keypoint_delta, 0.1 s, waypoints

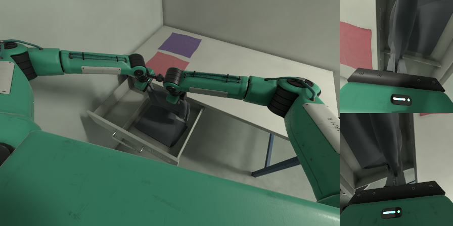R 45 581 447, 15 96 25, 50 -29 82, 8. L -109 585 533, 14 96 25, -50 29 -82, 8. Base. Head 14 57. Camera 1480, 0 84 54, 100 0 0

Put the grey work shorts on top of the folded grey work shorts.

R495499489502499504497502497 L493500490505499503500502495 B499500500 E497499
